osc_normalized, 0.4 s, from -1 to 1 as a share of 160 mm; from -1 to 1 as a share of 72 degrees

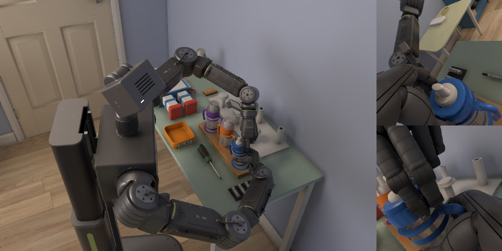R 467 201 72, -62 66 -43, 73 69 1, 50, tips 15 7 105, 18 68 106, 3 71 105, -10 71 102, -23 68 92. L 475 201 134, 1 2 -100, 12 99 2, 45, tips 11 -13 104, 18 -74 105, 4 -67 105, -9 -36 47, -18 -35 42. Base. Camera 150 -780 1147, 8 74 -67, 100 -10 0

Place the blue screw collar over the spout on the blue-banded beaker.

[0.002, 0.000, -0.001, 0.000, 0.000, 0.000, 0.15, 0.000, 0.000, 0.000, 0.000, 0.000, 0.000, 0.000, 0.000, 0.000, 0.000, 0.000, 0.000, 0.000, -0.010, 0.000, 0.003, -0.002, 0.001, -0.003, -0.002, -0.098, -0.21, -0.015, 0.038, 0.000, -0.008, -0.080, 0.001, -0.006, -0.033, 0.006, 0.000, 0.000, 0.000, 0.000, 0.000, 0.000, 0.000, 0.000, 0.000]
